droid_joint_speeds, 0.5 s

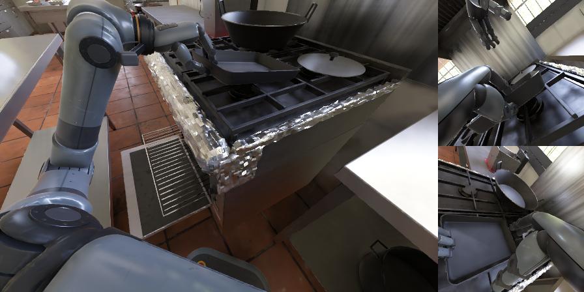R joints 132 37 -75 55 -85 98 -133, 529 62 1136, 0 0 -100, 100 0 0, 96, tips 17 -13 122, 29 106 124, 6 107 125, -18 107 121. L joints 26 55 15 136 82 -71 11, 502 171 985, 40 -41 -82, -58 57 -57, 0, tips 16 -39 123, 24 -55 125, 6 -53 125, -13 -53 122. Torso joints 386. Camera 126 24 1139, 64 20 -75, 30 -95 0

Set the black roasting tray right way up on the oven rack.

[0.00, 0.00, 0.00, 0.00, 0.00, 0.00, 0.00, 0.00, 0.000, 0.000, 0.000, 0.000, 0.000, 0.000, 0.000, 0.000, 0.000, 0.000, 0.000, 0.000, -0.10, -0.14, 0.08, 0.05, -0.06, 0.17, -0.07, 1.00, 0.000, 0.000, 0.000, -0.002, 0.004, -0.002, 0.000, -0.001, -0.002, 0.000, 0.000, 0.000, 0.000]
